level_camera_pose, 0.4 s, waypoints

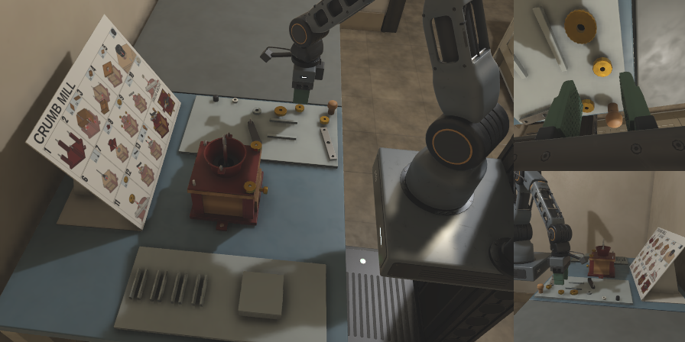R 128 706 864, 0 100 0, 13 0 99, 42. Base. Camera 782, 1 77 64, 100 -2 0
R532676466500600500513500599042 B500500500

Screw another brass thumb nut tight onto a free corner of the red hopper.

R532689467500600500512500599042
